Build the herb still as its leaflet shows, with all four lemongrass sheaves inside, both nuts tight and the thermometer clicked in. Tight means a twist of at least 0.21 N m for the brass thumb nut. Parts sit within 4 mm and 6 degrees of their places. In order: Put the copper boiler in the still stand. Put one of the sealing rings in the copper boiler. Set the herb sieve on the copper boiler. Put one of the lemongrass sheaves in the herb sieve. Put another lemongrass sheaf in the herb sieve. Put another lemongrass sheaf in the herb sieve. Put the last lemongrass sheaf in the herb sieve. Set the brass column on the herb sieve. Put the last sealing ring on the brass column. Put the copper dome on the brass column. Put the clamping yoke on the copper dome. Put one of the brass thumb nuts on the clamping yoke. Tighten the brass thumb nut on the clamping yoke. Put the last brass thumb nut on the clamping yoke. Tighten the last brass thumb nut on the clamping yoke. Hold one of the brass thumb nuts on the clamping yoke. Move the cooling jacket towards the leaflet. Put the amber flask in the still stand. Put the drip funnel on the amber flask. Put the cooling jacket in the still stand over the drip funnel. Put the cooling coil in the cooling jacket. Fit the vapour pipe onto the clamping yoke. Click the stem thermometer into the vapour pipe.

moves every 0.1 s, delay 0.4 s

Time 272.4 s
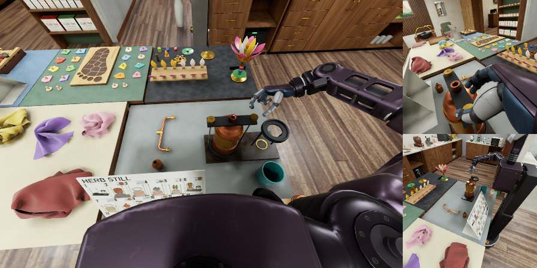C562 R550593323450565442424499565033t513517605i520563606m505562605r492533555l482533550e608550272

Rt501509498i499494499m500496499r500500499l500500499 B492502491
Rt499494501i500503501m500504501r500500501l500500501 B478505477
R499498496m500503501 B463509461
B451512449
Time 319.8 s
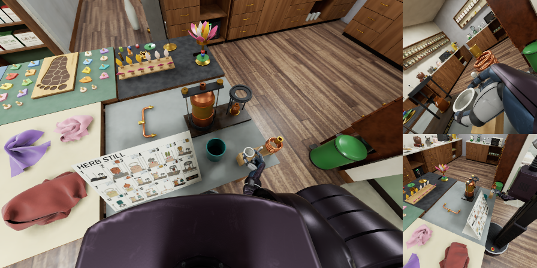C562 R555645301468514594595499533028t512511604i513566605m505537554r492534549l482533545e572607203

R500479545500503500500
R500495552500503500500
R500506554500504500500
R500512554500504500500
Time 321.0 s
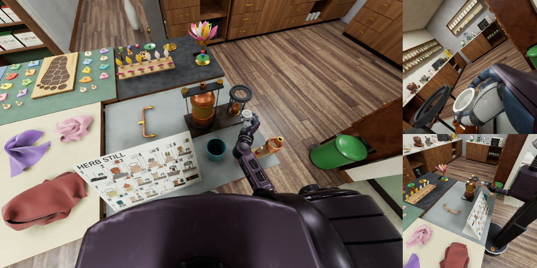C562 R556636353482513597598500518028t513511604i513566605m505538553r492535547l482535543e559622243

R492502543
R493501536
R496500520
R498499506
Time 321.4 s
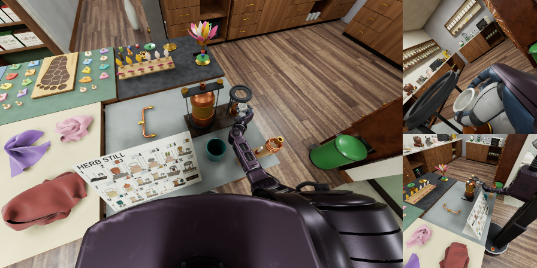C562 R554642371484513598599500516028t512511604i513566605m505538553r492535547l482535543e552620262

hold
hold
hold
hold
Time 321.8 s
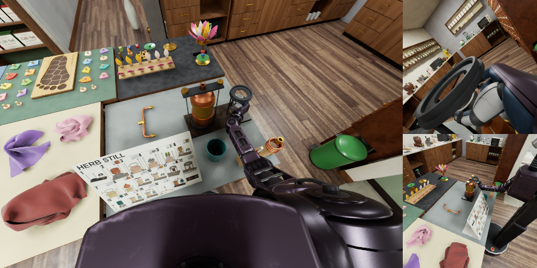C562 R553642381484514598599500517028t513511604i513566605m505538553r492535547l482535543e548617272

R499500499
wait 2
R499500498500500499500
R500502497
R500505498
R500508499
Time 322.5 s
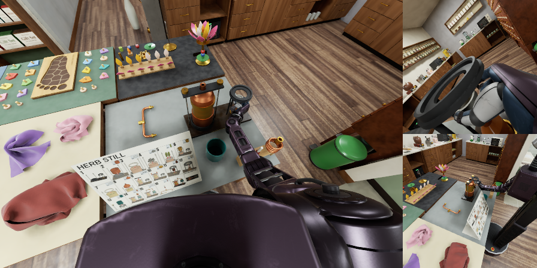C562 R553642381484514598599500516028t513511604i513566605m505538553r492535547l482535543e548617273

R499508499
R499508499
R499509500
R500508500
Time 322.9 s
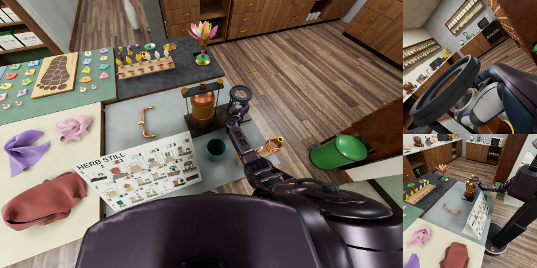C562 R553644380484514598599499516028t513511604i513566605m505538553r492535547l482535543e548616273

R500505499
hold
hold
hold
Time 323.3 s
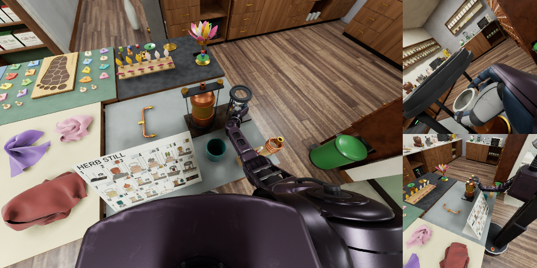C562 R553648380484514598599499516028t513511604i513566605m505538553r492535547l482535543e547616275

Rt500505500i500496500
Rt499500500i500499500
Rt500498500i500502500
Rt500496500i500504500
Rt500493500i500508500m500499502r500500501l500500501
Rt500495500i500506500m500499506r500499504l500499503
Rm500498506r500499503
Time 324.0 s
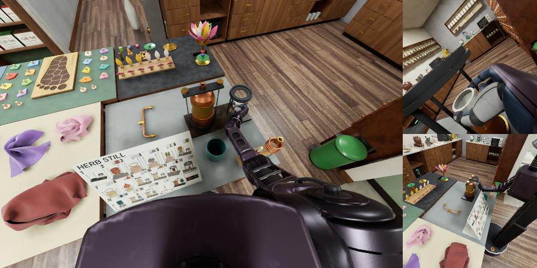C562 R553649380484514598599499516030t513510604i513567606m505538553r492535547l482535543e547616275

Rm500500505r500499505l501499504
Rm500500504l500500503
Rr500500504
Rr500500502l500500501
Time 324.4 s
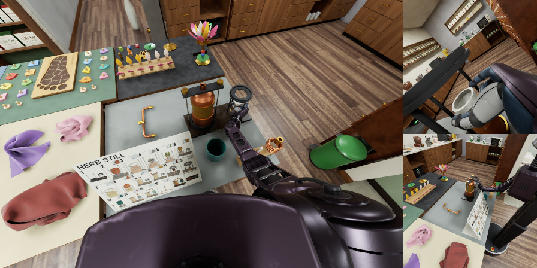C562 R553649380484514598599499516039t513504604i513574606m505536558r492534550l482534545e547616275

Rl500500501
Rl501499502
R500496489m500500501l500500501
R504489468l500500501e517515460
R507483452e523518444
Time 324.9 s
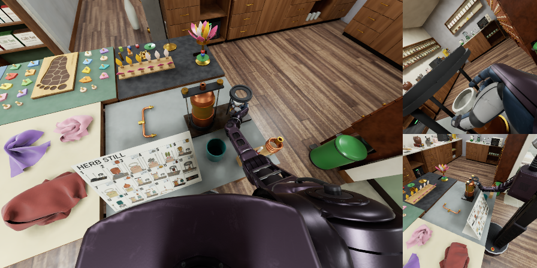C562 R553649380484514598599499516039t513504604i513574606m505536562r492534555l482534549e547616275

R508481448e522514442
R506485461e514507458
R502492480e507502479
Re502500495
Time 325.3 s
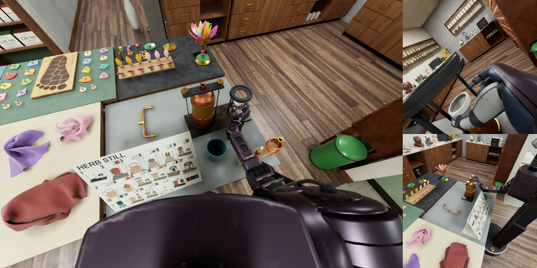C562 R555645369484515598599500517039t513504604i513574606m505536563r492534555l482533550e553620261

hold
hold
hold
hold
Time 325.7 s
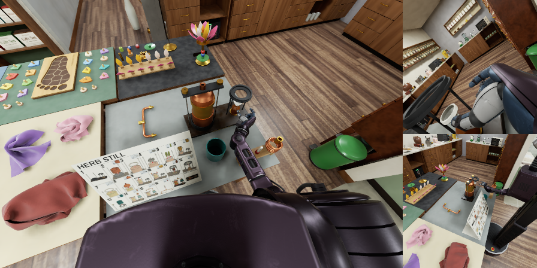C562 R556641359484514598599499517039t513504604i513574606m505536563r492534555l482533550e556622250

Rt499499500i500502500m500500503
Rt499494500i502507500m499505519
Rt500490500i505511500m499524537
Rt500488499i505510499m499544536
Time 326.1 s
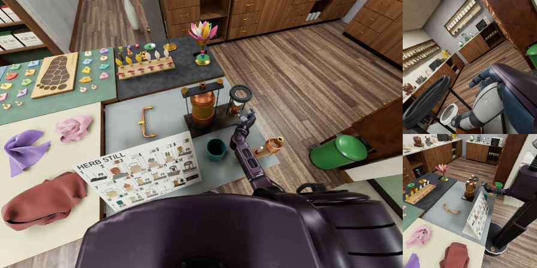C562 R556641359484514598599499516039t513504604i513574606m505536563r492534555l482533550e556622250

Ri505507499m500546521
Rt500496499m502528505
Rm501514500
hold
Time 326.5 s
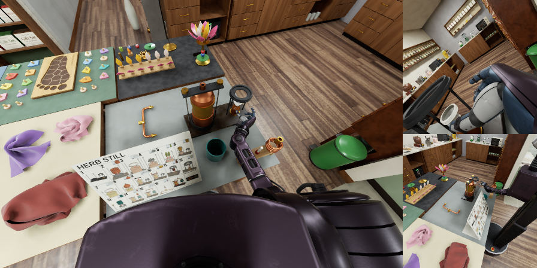C562 R556641359484514598599499516066t513494604i517586605m504558600r492534555l482533550e556622250

R497497499t500505501i500495500m500493500
R490486492500499499500t500511501i500488500m500488500
R482476485500497497500t500515501i500490500m500488500
R482479484500493493500t500512500i500494499m500488500
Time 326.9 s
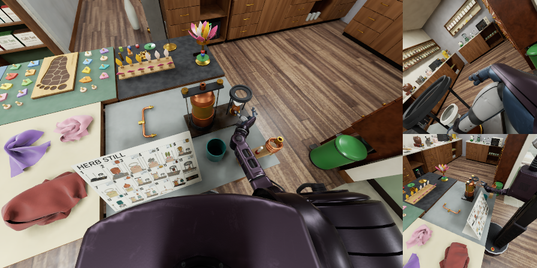C562 R556641359484514598599499516081t513490603i520587605m505588605r492534555l482533550e556622250

R486490487500488489500t500511500i500492499m500488500
R490498490500485487500t500512500i500490500m500488500
R490500491500485487500t500512500i500489500m500490500
R489500491500485487500t500505500i500495500m500495500
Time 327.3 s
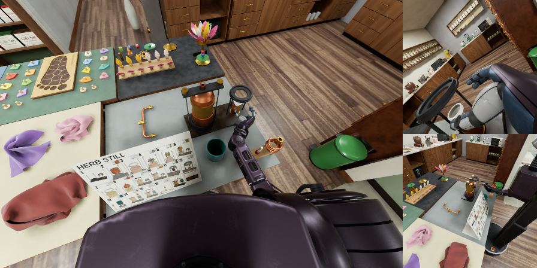C562 R551634355480515597598495521058t513504605i520575606m505574605r492534555l482533550e557623245

R488500491500484486500t500503500i500494500m500497500
R489501491500485486500t500500499i500498500
R490502491500485487500t500505499i500496499m500496499r500500499l501500499
R490502491500485487500t500502500m500499500r500500501l501500500
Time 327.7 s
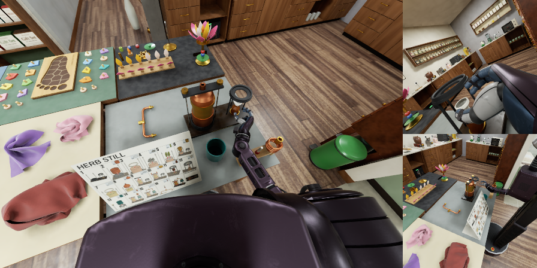C562 R546634350463521591588477541033t513517605i520564606m505561605r492534555l482533550e566620241

R489502492500485487500t500506499i500496499m500497499r500500499l500500499
R489502492500485487500t500501500i500500501m501500500r500500501l500499500
R489502492499485487500t500499501i500501501m500502501
R489502492499485487500m500502501
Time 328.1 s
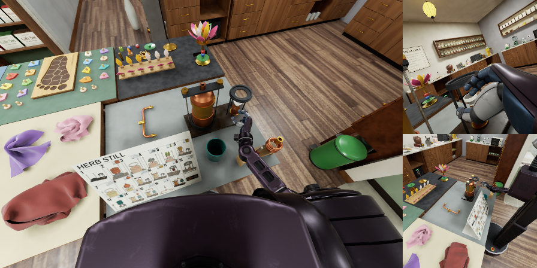C562 R541635346449530581571462559027t513519604i520559605m505558605r492534555l482533550e575616240

R489502492500485487500
R489502492500484487500
R488502491499484487500
R488501492499485487500
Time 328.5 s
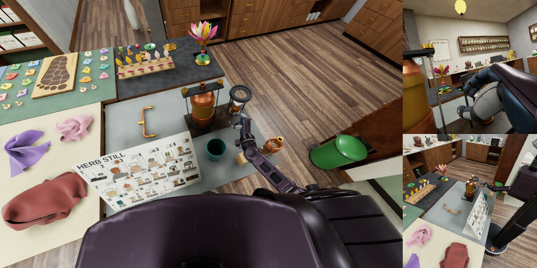C562 R537636343441540570552452571027t513520604i520559606m505559605r492534555l482532550e581612240

R488501492500485487500
R488502491500485486500
R488502492500485487500
R488502492500485487500
